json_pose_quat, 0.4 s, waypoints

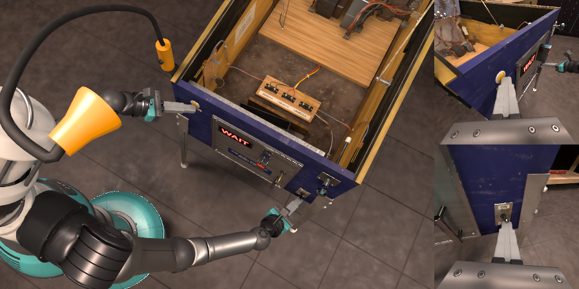R 437 -510 527, 84 -28 -47, -31 -95 0, 0. L 450 -87 773, 57 -69 -45, -77 -64 0, 0. Camera 116 -370 1695, 29 16 -94, 51 -86 1
{"right": {"position": [0.437, -0.510, 0.527], "rotation": [0.081, 0.847, -0.137, 0.507], "gripper": 0.000}, "left": {"position": [0.450, -0.087, 0.773], "rotation": [0.224, 0.771, -0.361, 0.474], "gripper": 0.000}}

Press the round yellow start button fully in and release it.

{"right": {"position": [0.415, -0.510, 0.528], "gripper": 0.040}, "left": {"position": [0.434, -0.079, 0.773], "rotation": [0.228, 0.769, -0.377, 0.464]}}
